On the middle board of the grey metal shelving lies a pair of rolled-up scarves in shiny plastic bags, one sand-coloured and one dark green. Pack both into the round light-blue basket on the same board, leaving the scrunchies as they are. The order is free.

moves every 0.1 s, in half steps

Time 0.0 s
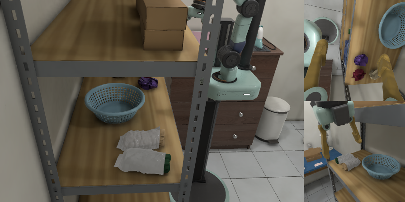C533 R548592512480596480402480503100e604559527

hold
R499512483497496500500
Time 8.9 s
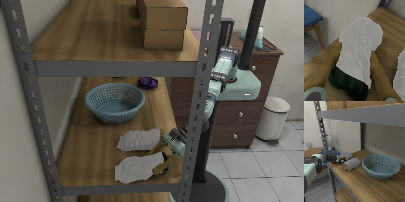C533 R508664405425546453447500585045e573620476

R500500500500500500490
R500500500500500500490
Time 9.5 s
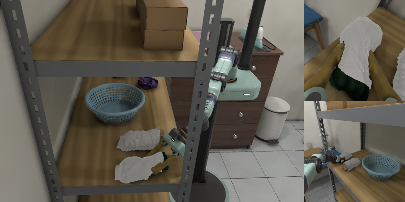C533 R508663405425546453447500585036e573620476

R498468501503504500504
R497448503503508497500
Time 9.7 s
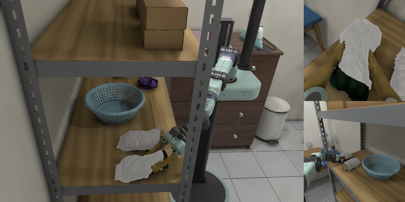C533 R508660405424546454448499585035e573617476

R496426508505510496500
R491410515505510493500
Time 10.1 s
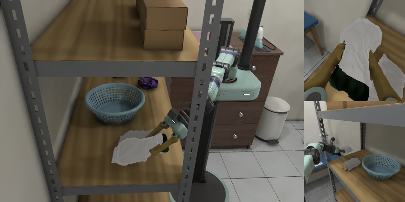C533 R507645407423550460453499588035e573607476

R491442515
R495472507499502498500
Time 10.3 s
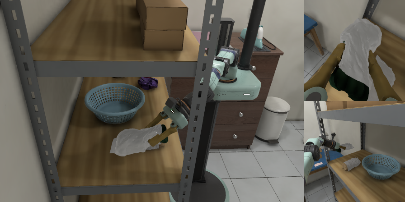C533 R506636409424553462455500589035e572603477

R498494501500502500500
hold
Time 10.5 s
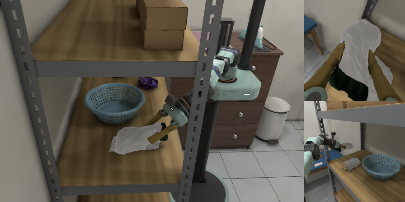C533 R505635409424553463456500590035e572603477

hold
hold
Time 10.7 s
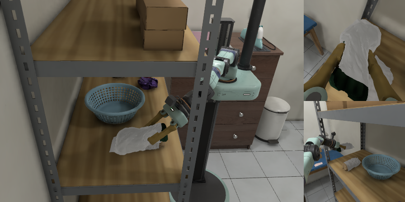C533 R505636409424553463456500590035e572603477

hold
R477490526500506497500
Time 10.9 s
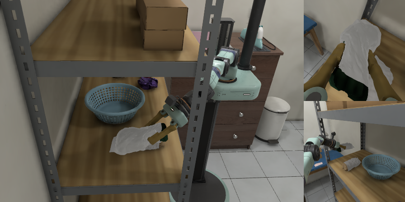C533 R505636409424553463456500590035e572603477

R455482552501512494500
R442480575501518494500
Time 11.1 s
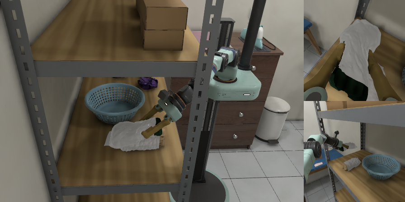C533 R501634414424555466460501592035e570599479

R440484588501522494500
R443490595503524495500
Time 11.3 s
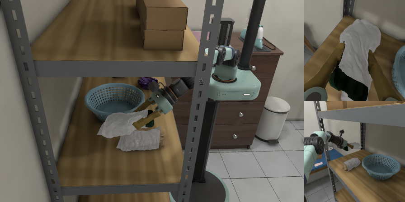C533 R492632426422557473469502595035e567594483

R448496598505524496500
R454504602506524495500
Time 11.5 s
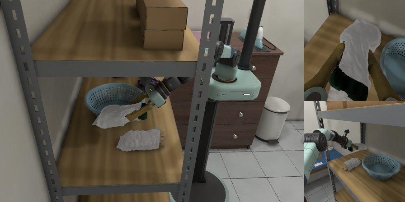C533 R488632434421558479475501597035e565590486

R458510606506524495500
R462516606506524495500
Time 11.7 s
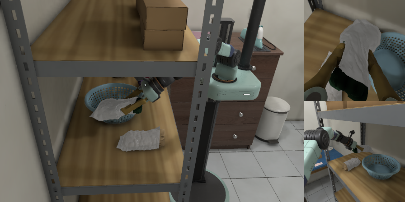C533 R483633448421561489485499599035e563587490

R468520606506524495500
R472526605506522495500
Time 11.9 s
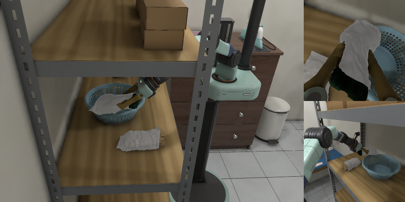C533 R480635456422562495491498600035e561585493

R476532604508520494500
R479540602508518491500
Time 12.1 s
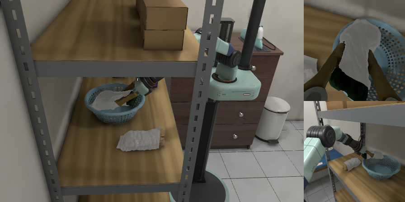C533 R477639470424565503500495600035e560583497

R484546598507516489500
R488548587503512487500
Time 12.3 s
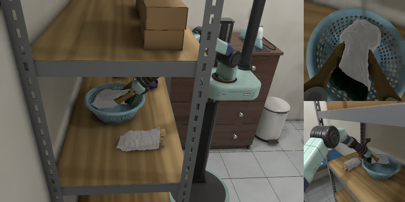C533 R475643478426567507504493600035e557583500

R492550573501508486500
R496550555499502486500
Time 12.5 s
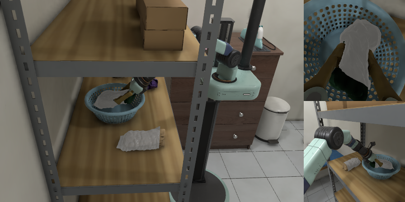C533 R474650487431571510507493600035e555584503

R499548540497496487540
R500538523497492490540
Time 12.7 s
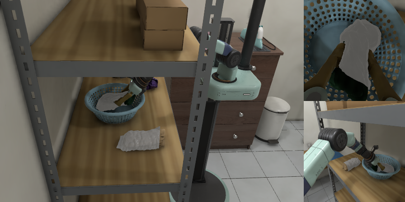C533 R474655491434575507504494600035e553585505

R500528510497492493540
R503514503498496494540
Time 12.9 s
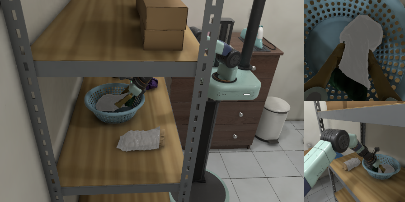C533 R474657492435576505502495600035e552586507

R501504502499500498540
R502500499500500500525
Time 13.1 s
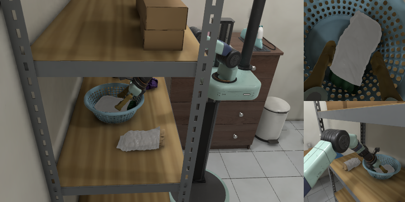C533 R474658492436577504501496600075e552586507

hold
hold
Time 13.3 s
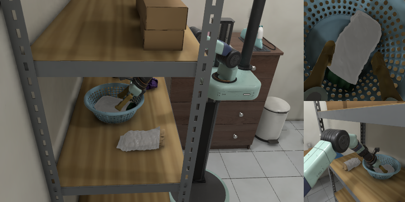C533 R474658492436577504501496600076e552586507

hold
hold
hold
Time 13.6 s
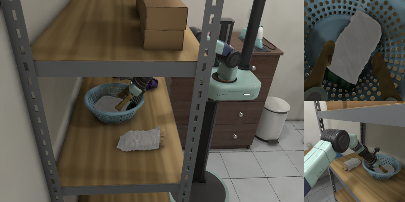C533 R474658492436577504501496600076e552586507

R500482497507502505500
R501462489512506511500
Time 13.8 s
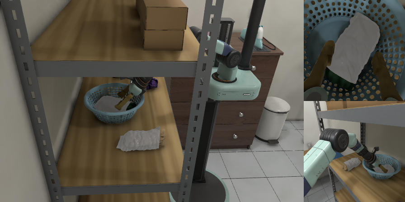C533 R474655491434575507502493600076e552585506

R512442467511504517500
R524432444509500521524
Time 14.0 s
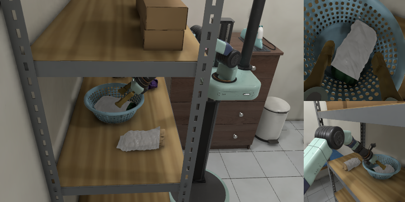C533 R476648487429570511504489599076e555583504

R536438424504496517500
R543450411497492513500
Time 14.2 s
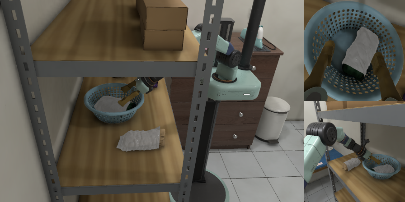C533 R480642478425565510503488599076e559580500

R551466404495490507500
R557478405493488503500
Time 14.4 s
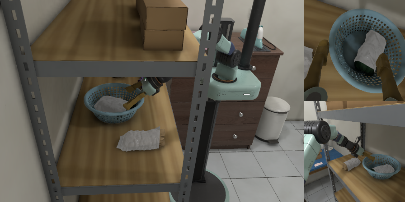C533 R486639468423564506500490600100e563579497

R562490406492486499500
R567498405493484498500
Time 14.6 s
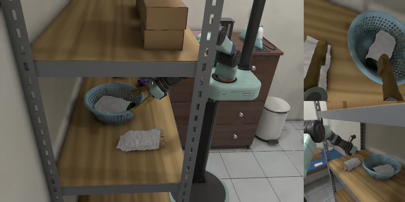C533 R493637458423564500494493600100e567578494

R571510409493484498500
R570518418496486498500
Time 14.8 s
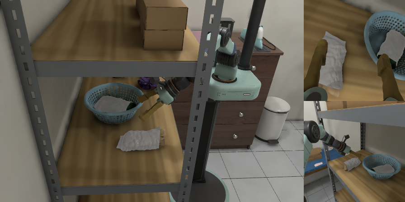C533 R500639449423564495489495599100e570579491

R562522434499488498500
R552522450499490498500
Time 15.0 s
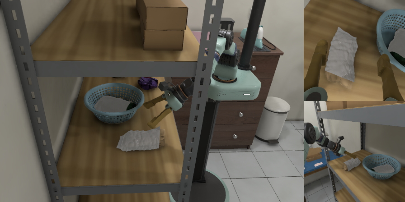C533 R507641442423564492485495599100e573580488

R530514473
R511506491
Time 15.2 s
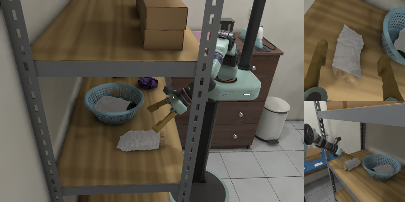C533 R509642440424564491484496599100e575581486

hold
hold
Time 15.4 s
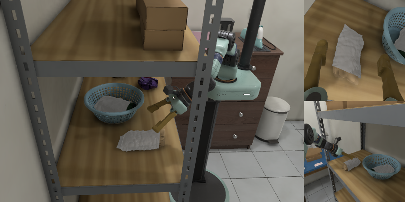C533 R509642440424564490484496599100e575581486

R487528497
R478554495503502500500
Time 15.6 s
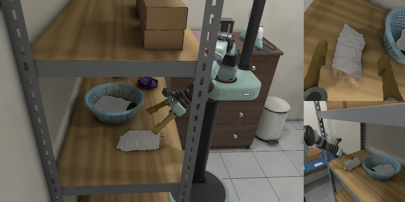C533 R508644440424564490484496599100e574583485

R472566494
R475566495
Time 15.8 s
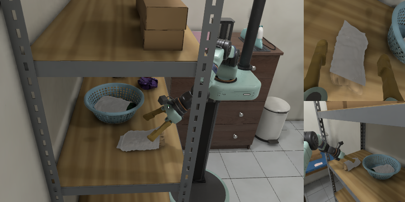C533 R505653439424564492485494599100e572588483

R479558496
R483548498500500500460
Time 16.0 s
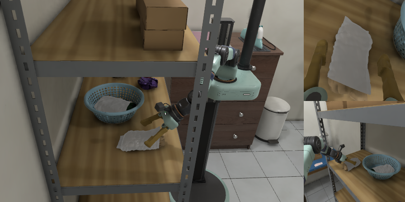C533 R503659438424564492485494599100e570593481

R489538499500500500460
R492530499500500500460
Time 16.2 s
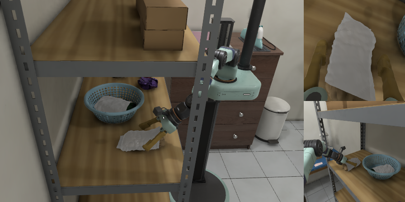C533 R502662438424564492485494599100e569597480

R496516498
hold
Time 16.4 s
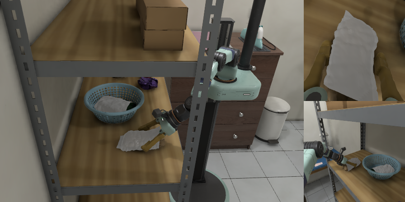C533 R501664438424564492485494599073e568599480

R500500500499498498460
R501500502499500498490
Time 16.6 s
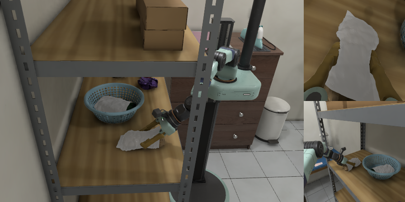C533 R501664438424564492485495599050e568599480

R501500502500500500490
R500498500500500500490
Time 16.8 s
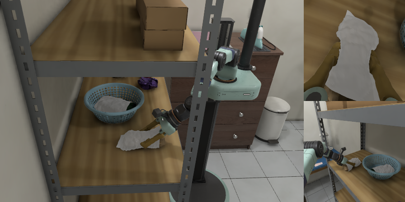C533 R501664438424564492485495599048e568599480

R499490498500500500490
R499478498498502501490
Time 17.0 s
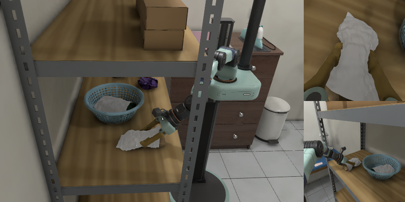C533 R501663438424564492485495599042e568598480

R500458500498502501490
R500440503497502503500
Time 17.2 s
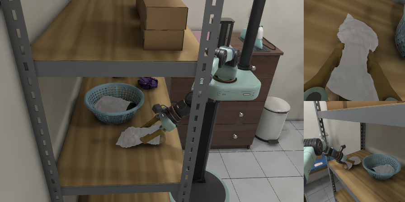C533 R501659438424564492486495599036e569596481

R500420503494504502493
R498408504493506501500
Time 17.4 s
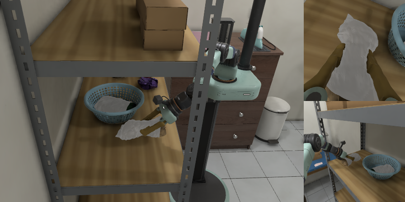C533 R501651438423563491487497599034e570591483

R498412504493506501500
R498426504494504502500
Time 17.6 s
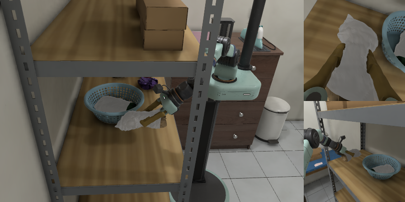C533 R501639439423563491489501599034e571586485

R498458501496502501500
R498486501
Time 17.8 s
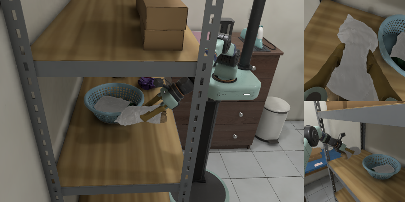C533 R501636439423563491490502599034e571584486

hold
hold
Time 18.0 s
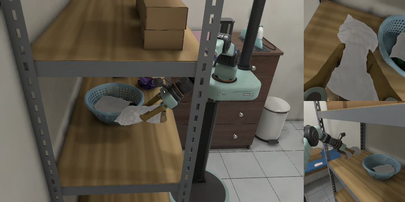C533 R501636439423563491490502599034e571584486

R476504525503506500500
R449504552504510499500
